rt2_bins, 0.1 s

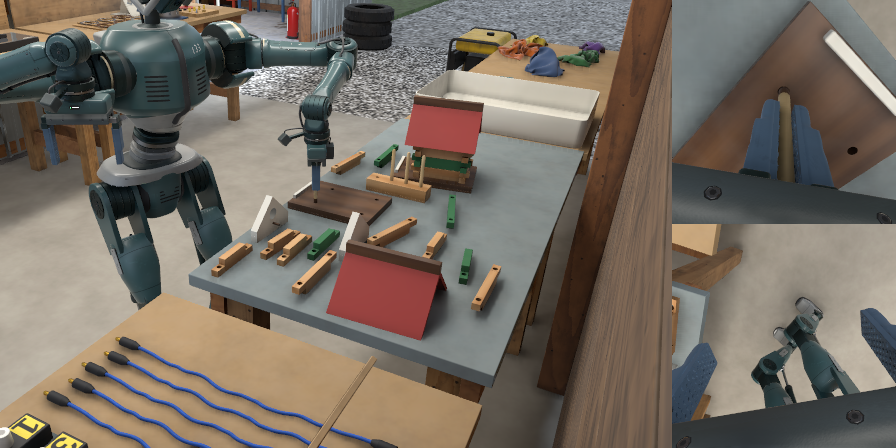R 367 -365 280, 1 0 -100, -66 -75 -1, 110. L 421 206 72, 1 1 -100, -73 68 0, 9. Base. Camera 1475 -838 736, -60 65 -47, 72 70 4

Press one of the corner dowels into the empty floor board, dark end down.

0 128 128 128 128 128 128 0 128 128 126 128 128 128 255 128 128 128
